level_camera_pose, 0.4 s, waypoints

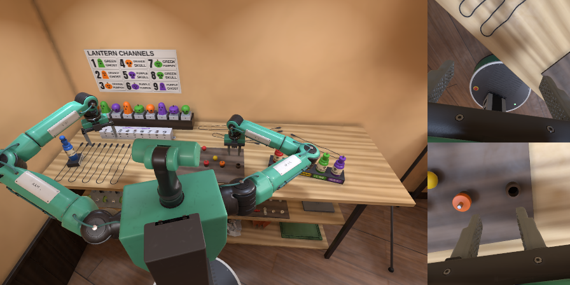R 95 891 941, 1 100 -1, 100 -1 -9, 44. L -564 708 868, 0 100 0, 87 0 50, 110. Base. Camera 1010, -2 65 76, 100 2 0
R524723485501600499600499491044 L359677467500600500587500550110 B500500500

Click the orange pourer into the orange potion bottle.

R507733487500600500600500494044 B500501500
